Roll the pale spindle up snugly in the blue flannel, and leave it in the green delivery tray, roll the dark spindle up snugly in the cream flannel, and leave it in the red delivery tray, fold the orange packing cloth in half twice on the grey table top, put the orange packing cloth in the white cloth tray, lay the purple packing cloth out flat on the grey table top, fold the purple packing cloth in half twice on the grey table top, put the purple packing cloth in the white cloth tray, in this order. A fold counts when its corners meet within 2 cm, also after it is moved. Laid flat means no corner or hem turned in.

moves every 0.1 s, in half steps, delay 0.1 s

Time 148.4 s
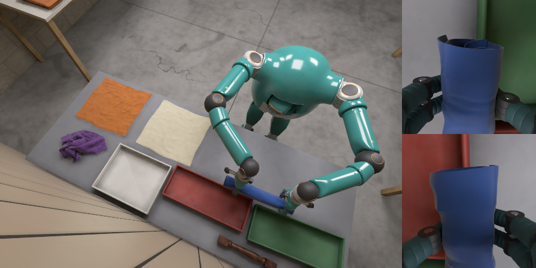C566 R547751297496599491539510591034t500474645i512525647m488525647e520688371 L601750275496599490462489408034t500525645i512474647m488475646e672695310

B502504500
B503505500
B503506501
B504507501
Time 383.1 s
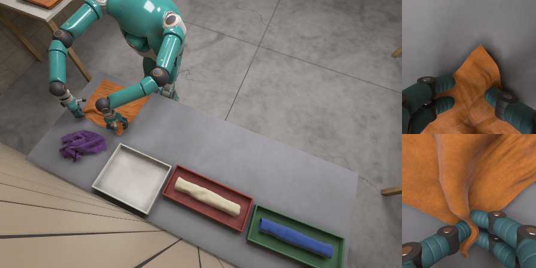C566 R326775407500600500535500406000t500494643i512507644m488508644e320705480 L390773383501600499407500463029t500524645i512478646m488478646e453709422

Lt500489497i500508498m500508498
L501510498t500489497i500509498m500509498
Lt500491497i500507498m500507498
Lt500493498m500505499
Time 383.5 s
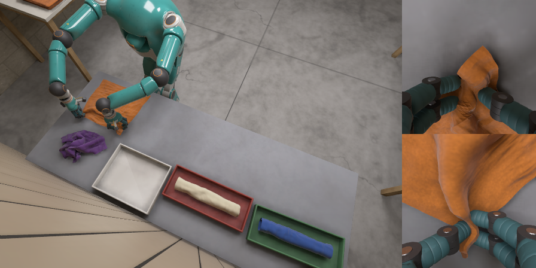C566 R326775407500600500535500406000t500494643i512507644m488508644e320705480 L390773383501600499407500463018t500518644i512483645m488483645e453709422

L504508498t500496499i500502500m500502500
L501508498t500501501i500499501m500500501
Lt500503502i500498502m500498502
L500510500t500504502i500497502m500497502
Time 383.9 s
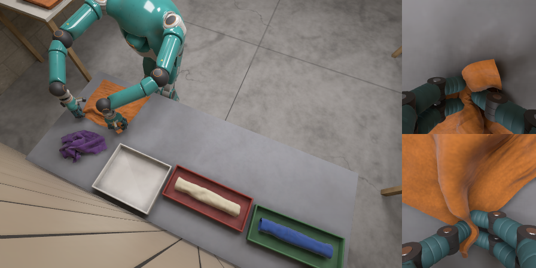C566 R326775407500600500535500406000t500494643i512507644m488508644e320705480 L390773383501600499407501463006t500511642i512489644m488489644e453709422

Lt500504502
L501512498t500504502i500497502m500497502
hold
Lt500504502i500496502
Lm500497502
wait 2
L501512498t500504502m500496502
L501512498500500500500
L501510498
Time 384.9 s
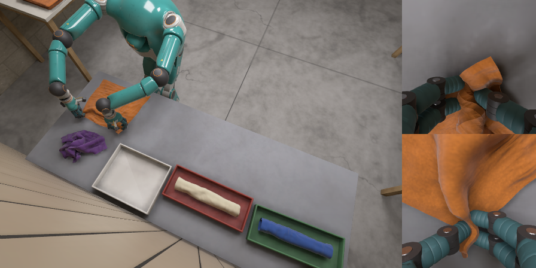C566 R326775407500600500535500406000t500494643i512507644m488508644e320705480 L390773383501600499407500463009t500514644i512488645m488488645e453709422

hold
Lt500499500i500500501m500500501
Lt500496499i500502500m500502500
Lt500494498i500504499m500504499
Lt500494498i500505499m500504499
L500510500t500494498i500505499m500505499
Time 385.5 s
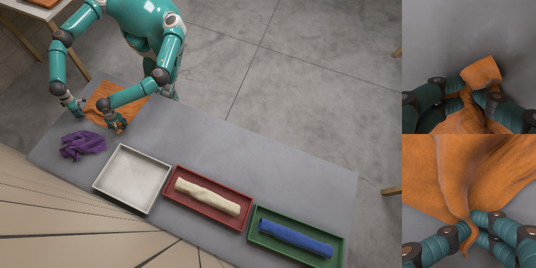C566 R326775407500600500535500406000t500494643i512507644m488508644e320705480 L390773383501600499407500463005t500511643i512489645m488489645e453709422

Lt500494498i500504499m500505499
Lt500494498i500504499m500505499
Lt500495498i500504499m500504499
L500510500m500504499
Lt500494498i500504499m500505499
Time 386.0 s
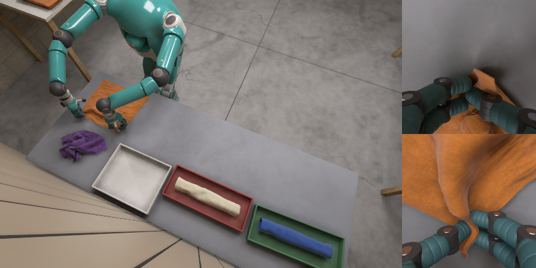C566 R326775407500600500535500406000t500494643i512507644m488508644e320705480 L390774383501600499407500463000t500506642i512495643m488494644e453709422

Lt500493497i500504498m500506498
Lt500492497m500507498
Li500504499
hold
Lm500508498
Lt500492497i500503499
Lt500492496
Lt500491496i500503499
Li500504499m500509497
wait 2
R498504499 L501508498
R500498500 L500502500t500491496
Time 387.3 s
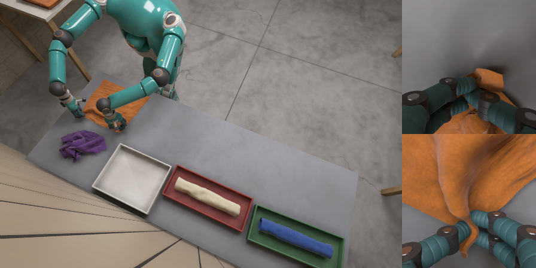C566 R326775407500600500535500406000t500494643i512507644m488508644e320705480 L390773383500600499407500463000t500505642i512499643m488494644e453709422

R499492502 L500496500
R499484502 L502488501t500490496i500504498m500509497
R500478503 L503480503m500510496
R503476505m500491497 L502478504t500491495i500505497
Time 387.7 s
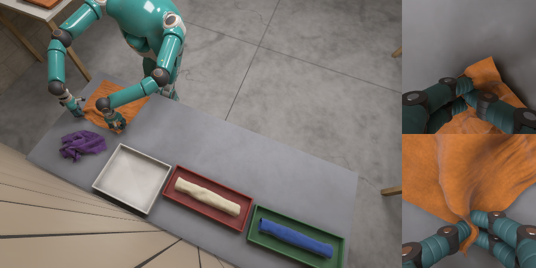C566 R326773407500600500535500406000t500494643i512507644m488508645e319704480 L390771383501600499407500463000t500503643i512499644m488495645e454708421

R502478507 L503478505t500491495i500506497m500510496
R503478505 L502478507i500507497
R504480508t500510495i500492497 L504478508
R502488507
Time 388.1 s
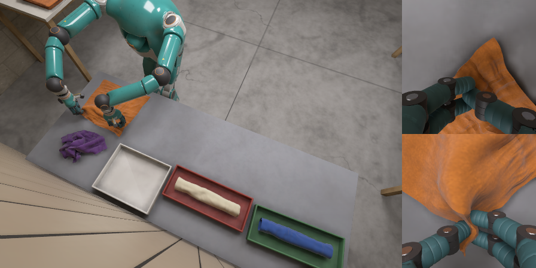C566 R327768408500600500535500406000t500494643i512507644m488507645e317701481 L391767384501600499407500463000t500502642i512498644m488498644e456706421

R500496503 L502496501t500491496
hold
R500500500 Lt500492496
Lt500499499i500501500m500502499
Lt500504501i500497501m500498501
Li500497501
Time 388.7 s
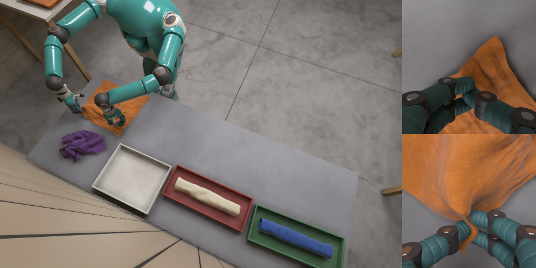C566 R327766409500600500534500406000t500494643i512507645m488507645e316700482 L391765385501600499407500463000t500503643i512497645m488497645e456705421

L498502499500502500500t500504501i500496501m500497501
L497502497500504500500t500506502i500495502m500495502
L497502497500504500500t500511502i500490502m500489502
L497502497500504500500t500506501i500494501m500494501
L495502496500504500500t500509501i500491501m500490500
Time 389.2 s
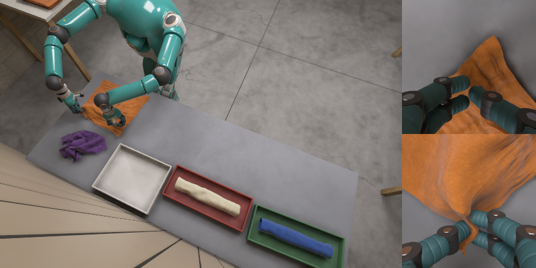C566 R327766409500600500534500406000t500494643i512507645m488507645e316700482 L391766385501600499406500465001t500510645i512491646m488492647e456705421

L497502495500504500500t500503500i500497500m500497500
L498502496500504500500t500507500i500493500m500492500
L497502497500504500500t500502500i500498500m500498500
L496502499500504500500t500506501i500493500m500493500
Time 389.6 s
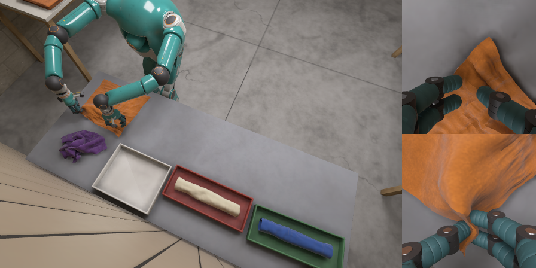C566 R327766409500600500534500406000t500494643i512507645m488507645e316700482 L390766384501600499406500467016t500517645i512484647m488484647e454705421

L495502496500504500500t500502500i500497500m500498500
L495502496500504500500t500507500i500493500m500493500
L497500497500504500500t500502500i500498500m500498500
L497500497500504500500t500507500i500493500m500493500
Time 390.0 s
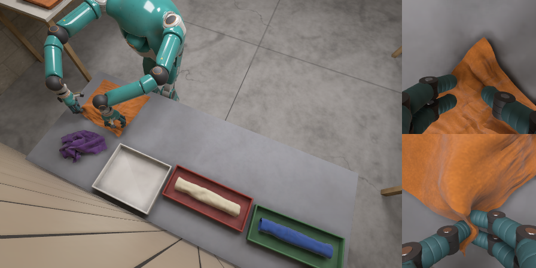C566 R327766409500600500534500406000t500494643i512507645m488507645e316700482 L389766383501600499405500470026t500522646i512479647m488479647e453705421

L498502496501504498500t500502500i500498500m500498500
L495502496501504498500t500507500i500493500m500492500
L495502496500504500500t500502500i500498500m500498500
L497502497500504500500t500507500i500492500m500492500
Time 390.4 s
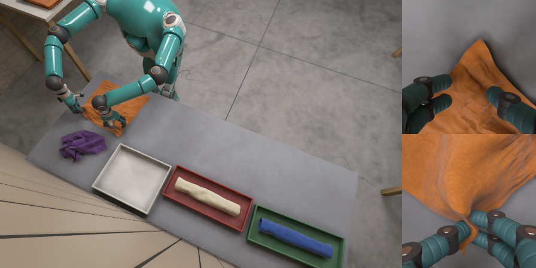C566 R327766409500600500534500406000t500494643i512507645m488507645e316700482 L388766382501600500404501473037t500528646i512474647m488474647e451705422

L498502496500504500500t500502500i500498500m500498500
L497500497t500507500i500493500m500493500
L497500497500504500500t500502500i500498500m500498500
L497502497t500505500i500495500m500495500
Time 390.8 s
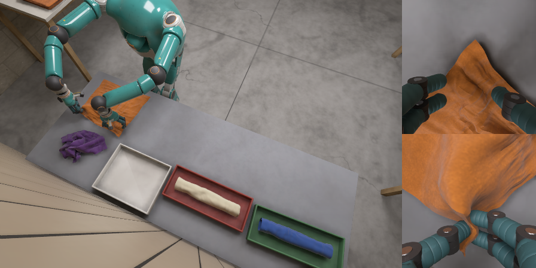C566 R327766409500600500534500406000t500494643i512507645m488507645e316700482 L388767382501600500403501476047t500533646i512468647m488468647e450705422

hold
hold
hold
hold
hold
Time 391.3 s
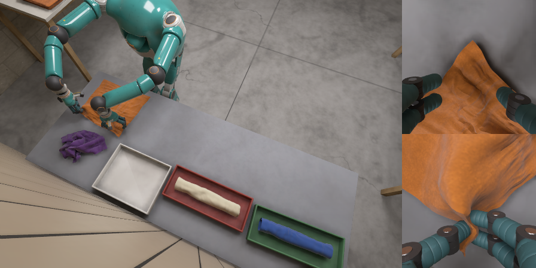C566 R327766409500600500534500406000t500494643i512507645m488507645e316700482 L387767381501600500403501477057t500538646i512464647m488464647e449705422

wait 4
L498500499500504500500
L497500500500510500500t500499500m500501500
L497500500500516500500
L497502500500520500500i500501500
L496502499500524500500t500499500
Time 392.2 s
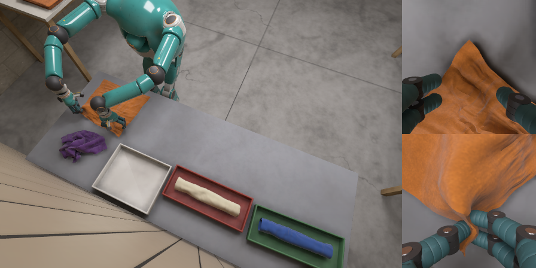C566 R327766409500600500534500406000t500494643i512507645m488507645e316700482 L387767381501600500402501482056t500537646i512464647m488464647e449705422

L494502498500528500500
L495502496500528500500t500496499i500503499m500504499
L496502499500528500500t500497500m500503500
L496502499500528500500t500495499i500504499m500504499
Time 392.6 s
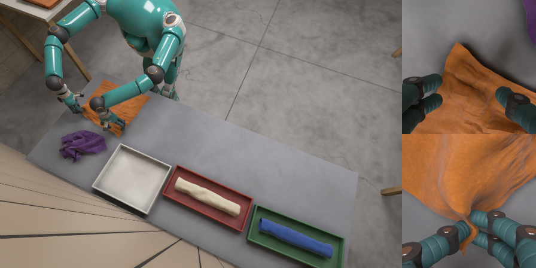C566 R327766409500600500534500406000t500494643i512507645m488507645e316700482 L386767381501600500400501500055t500536646i512464647m488464647e447705423

L494502498500528500500t500498500i500502500m500502500
L494502498500528500500t500497499i500503500m500503499
L496502499500528500500t500500501i500501500m500501500
L496502499500526500500t500497500i500502500m500502500
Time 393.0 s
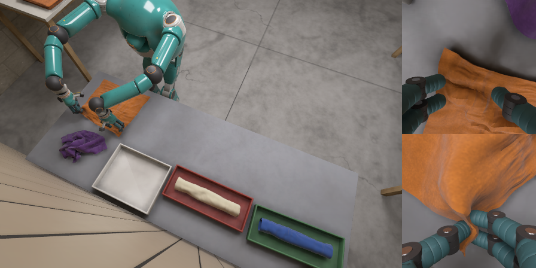C566 R327766409500600500534500406000t500494643i512507645m488507645e316700482 L385768381501600500403501524046t500532645i512468646m488469646e446706423

L496502499500522500500t500501501i500500501m500500501
L497502497500518500500t500501500
L498502499500512500500
hold
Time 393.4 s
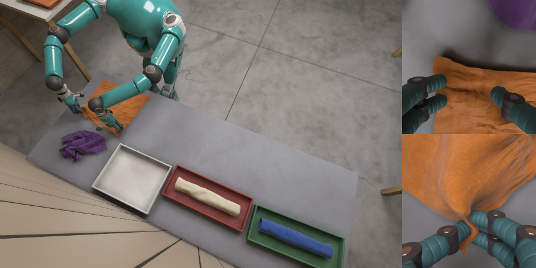C566 R327766409500600500534500406000t500494643i512507645m488507645e316700482 L384768380501600499408501539045t500531645i512469647m488469647e444706424

hold
hold
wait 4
L500502500
L500504500
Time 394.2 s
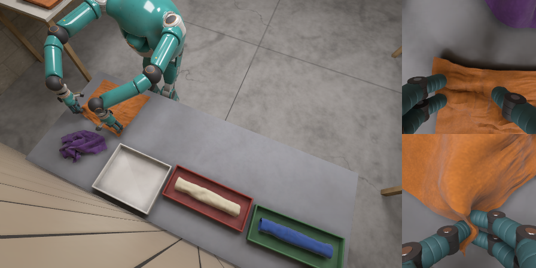C566 R327766409500600500534500406000t500494643i512507645m488507645e316700482 L384768380501600499409501542046t500532645i512469647m488469647e444706424

L500506500
L500508500
L500510500
L500510500
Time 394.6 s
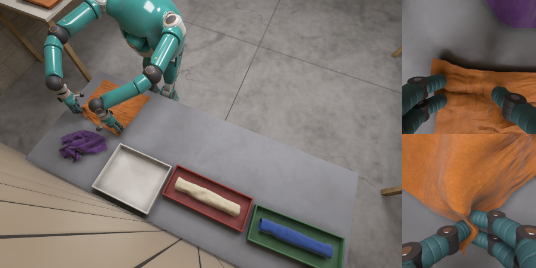C566 R327766409500600500534500406000t500494643i512507645m488507645e316700482 L384770380501600499409501542046t500532645i512469647m488469647e444706424

L500510500
L500508500
L500506500
L500504500
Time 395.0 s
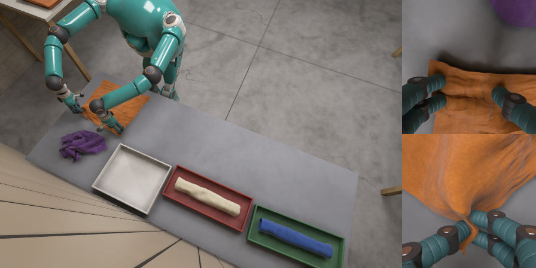C566 R327766409500600500534500406000t500494643i512507645m488507645e316700482 L384772380501600499409501542046t500532645i512469647m488469647e444707424

L500504500
hold
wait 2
L500502500
L500504500
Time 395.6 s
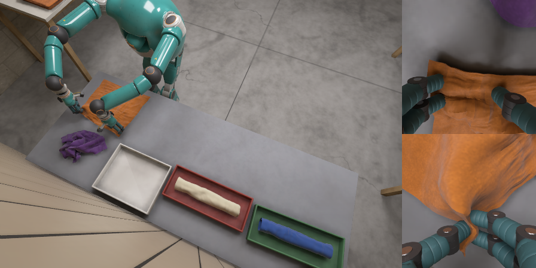C566 R327766409500600500534500406000t500494643i512507645m488507645e316700482 L384772380501600499409501542046t500532645i512469647m488469647e444708424

L500508500
L500510500
L502512501
Li500500499
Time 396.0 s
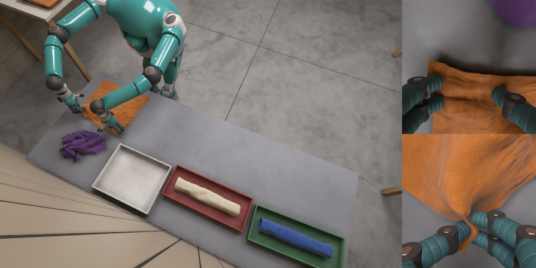C566 R327766409500600500534500406000t500494643i512507645m488507645e316700482 L384773380501600499409501542046t500532645i512469647m488469647e444708424

hold
L500510500m500500499
hold
hold
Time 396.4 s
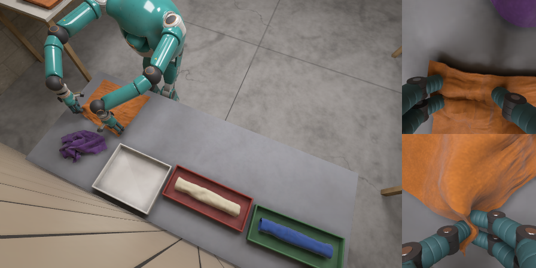C566 R327766409500600500534500406000t500494643i512507645m488507645e316700482 L384773380501600499409501542046t500532645i512469646m488469646e444708424

Lt500500501i500500501m500500501
Lt500498500i500501500m500501500
Lt500495499i500504500m500504500
Lt500494499i500505500
Lt500496500i500504500
hold
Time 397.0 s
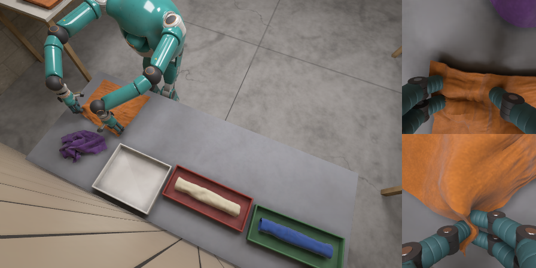C566 R327766409500600500534500406000t500494643i512507645m488507645e316700482 L384773380501600499409501542041t500528644i512471646m488471646e444708424

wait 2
Lt500501500
Lt500502501i500500501m500500501
L500510500
L499510502t500502501i500499501
Lt500499500i500501500m500501500
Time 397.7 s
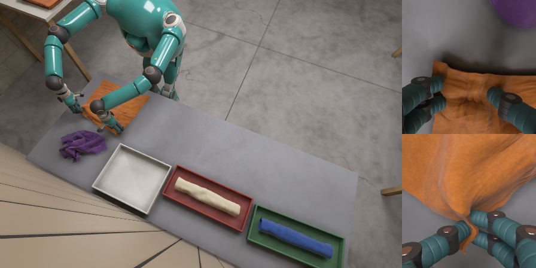C566 R327766409500600500534500406000t500494643i512507645m488507645e316700482 L384773380501600499409501542038t500527645i512473646m488472646e444708424

L497510503t500496499i500504499m500504499
Lt500493499i500507499m500506499
L497510503t500492498i500507499m500506499
Lt500490498i500508499m500508499
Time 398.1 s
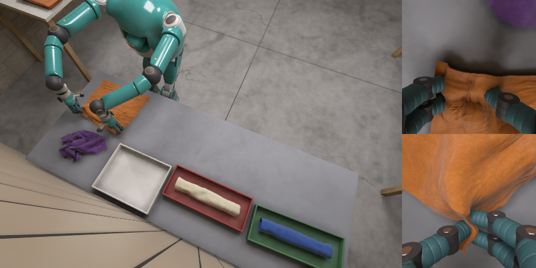C566 R327766409500600500534500406000t500494643i512507645m488507645e316700482 L383773381501600499409501542030t500523644i512476646m488476645e443708424

L499508502t500493498
L499508502t500498500i500503500m500503500
Lt500501501m500500501
Lt500503502i500499501
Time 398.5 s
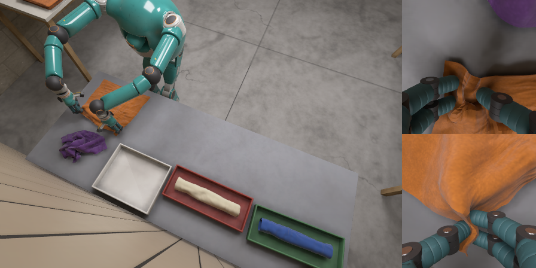C566 R327766409500600500534500406000t500494643i512507645m488507645e316700482 L383773381501600499409501542017t500516643i512482645m488481644e443708424

Lm500498502
Li500498501
Lt500503501
L497510503t500505501i500497501m500497501
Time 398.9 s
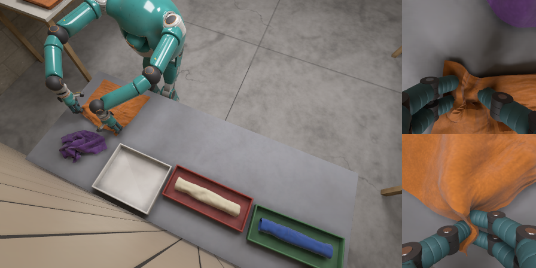C566 R327766409500600500534500406000t500494643i512507645m488507645e316700482 L383773381501600499409501542019t500518644i512482645m488481645e443708424

Li500496501
L497510503t500505501m500497501
L497510503t500504501m500498501
L497510503t500503502
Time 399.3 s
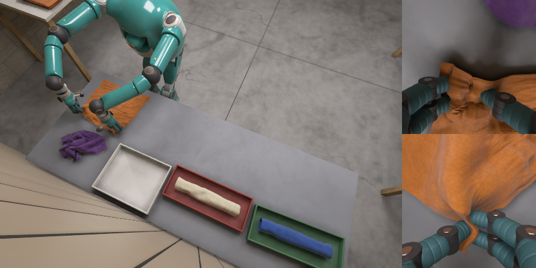C566 R327766409500600500534500406000t500494643i512507645m488507645e316700482 L383773381501600499409501542024t500521644i512480646m488479646e443708424

L497510503t500500501i500500501m500500501
Lt500495499i500504499m500504499
L496512502t500489496i500510497m500510497
L496510502t500487495i500512497m500511497
Li500508498
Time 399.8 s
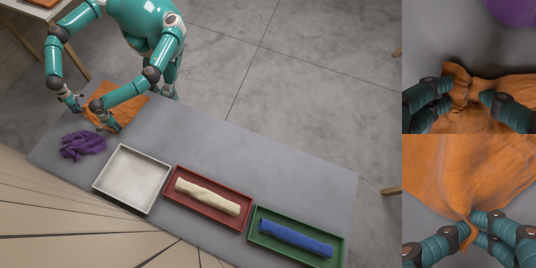C566 R327766409500600500534500406000t500494643i512507645m488507645e316700482 L382773381501600499409501542017t500516643i512483645m488482645e442708425

Lt500497500i500503500m500504500
Lt500501502i500499501m500500501
Lt500504503i500498502m500498502
Li500497502
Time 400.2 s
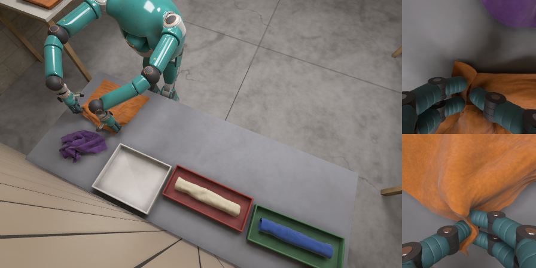C566 R327766409500600500534500406000t500494643i512507645m488507645e316700482 L382774381501600499409501542003t500510642i512490643m488489643e442709425

Lt500504502i500497502m500497502
Lt500504502m500497502
Lt500504502i500497502
Lt500504502m500497502
L502508501
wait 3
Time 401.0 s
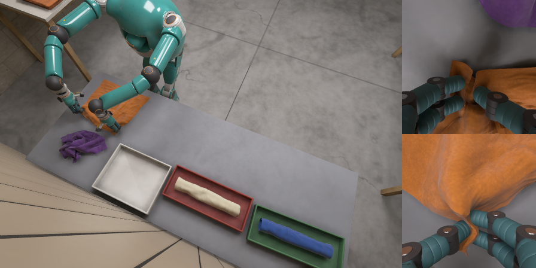C566 R327766409500600500534500406000t500494643i512507645m488507645e316700482 L382773381501600499409501542008t500513644i512488645m488487645e442708425

hold
hold
L503508500
Li500497501
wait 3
L502508501
hold
hold
Lt500503501m500497501
Lt500504501i500497501m500496501
Lt500505501i500495501m500495501
Lt500505501
Lt500504502i500497502m500497502
Li500497502
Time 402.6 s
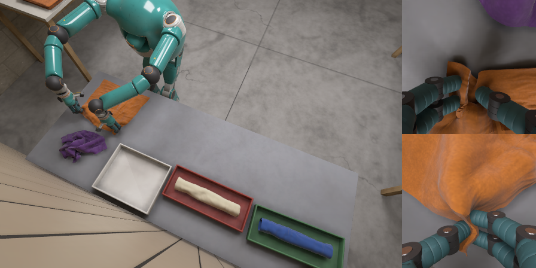C566 R327766409500600500534500406000t500494643i512507645m488507645e316700482 L382773381501600499409501542013t500516644i512485646m488485645e442708425

Lt500501501i500499501m500498501
Lt500495499i500504499m500503499
L503508500t500490497i500507498m500507498
Lt500489496i500509497m500508497
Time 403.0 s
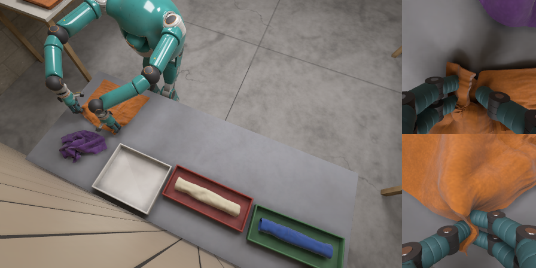C566 R327766409500600500534500406000t500494643i512507645m488507645e316700482 L382773381501600499409501542013t500515645i512486646m488485646e442708425

L500506500t500491497i500507498m500507498
Li500505499m500506499
L499506502m500505499
Lm500504499
Lt500497499i500503500m500503500
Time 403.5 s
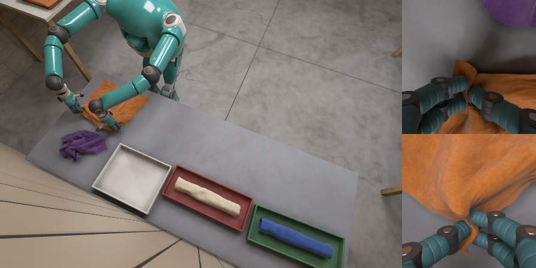C566 R327766409500600500534500406000t500494643i512507645m488507645e316700482 L382773381501600499409501542000t500509643i512492645m488491645e442708425

L500508500t500498500i500502500m500502500
Lt500495498i500504499m500504499
Lt500495498
Lt500493497i500506498m500506498
Lt500492497
hold
Li500506498
L500508500
Li500507498m500507498
hold
L500506500
Lt500491496
L499508502i500507497
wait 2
L502502501
hold
L504498501
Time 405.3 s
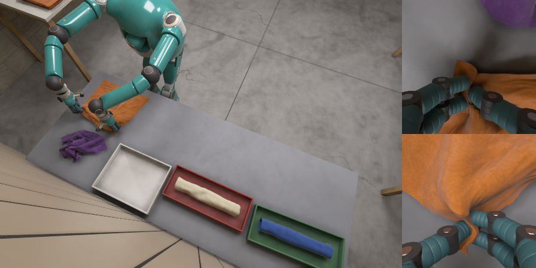C566 R327766409500600500534500406000t500494643i512507645m488507645e316700482 L382773381501600499409501542000t500508644i512492645m488492645e442708425

L506494502
L507488503m500507497
L509484502
L509484502
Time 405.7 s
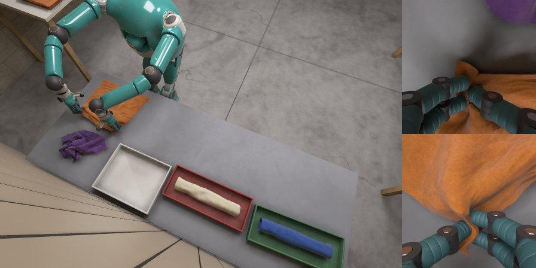C566 R327766409500600500534500406000t500494643i512507645m488507645e316700482 L383772382501600499409501542000t500508644i512492645m488492645e444708424

L509486502
L509486502
L509484502
L507486503
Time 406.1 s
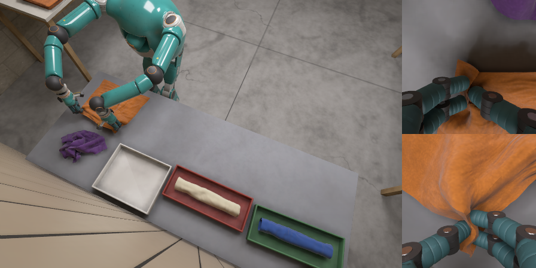C566 R327766409500600500534500406000t500494643i512507645m488507645e316700482 L384769382501600499409501542000t500508644i512493645m488492645e447706423

L509490502
L507494501
L504496501
L503496500
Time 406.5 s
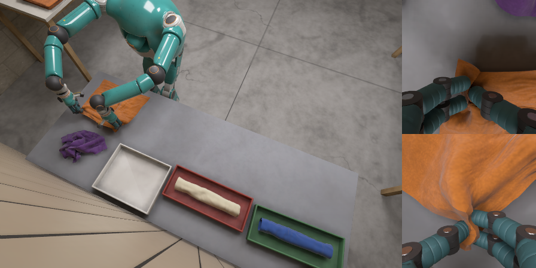C566 R327766409500600500534500406000t500494643i512507645m488507645e316700482 L386766383501600499409501542000t500509644i512493645m488492645e449705422

hold
hold
hold
R500496503499500502500 L502498504498500499500
R504492508496500502500 L502492507497500500500
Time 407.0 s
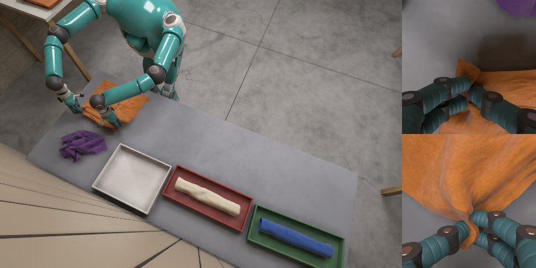C566 R327766409500600500534500406000t500494643i512507645m488507645e316700482 L386765383501600499409501542000t500509644i512494645m488492645e450704422

R506484512495500503500 L505486509496500502500
R507480516495500503500 L506480515495500503500
R511478522492500504500 L509478520492500504500
R513476526492500504500 L510476523491500505500
